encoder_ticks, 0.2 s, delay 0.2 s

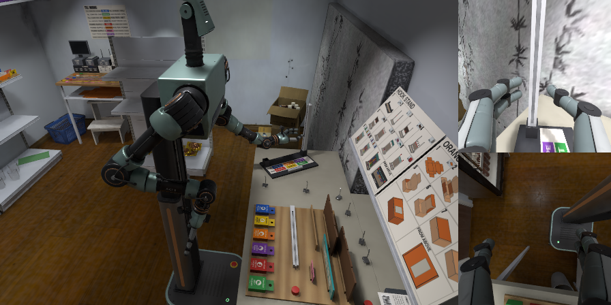R joints -55 10 133 0 -98 -90, 50 -292 962, -33 -14 -93, -14 99 -10, 126, tips 0 -75 146, 12 74 147, -12 74 147. L joints -7 23 58 -123 -41 -113, 487 562 982, 84 54 2, 54 -84 0, 40, tips 0 29 146, 12 -28 147, -12 -28 147. Torso joints 932. Base. Camera 366 -1043 1878, -16 82 -55, 98 17 -3
1421,2162,3564,2048,930,1027,126,0,-75,146,12,74,147,-12,74,147,1965,2307,2713,649,1585,764,40,0,29,146,12,-28,147,-12,-28,147,932,0,0,2048

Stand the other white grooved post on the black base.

1421,2162,3565,2048,930,1027,126,0,-75,146,12,74,147,-12,74,147,1953,2307,2727,657,1584,756,40,0,29,146,12,-28,147,-12,-28,147,932,0,0,2048
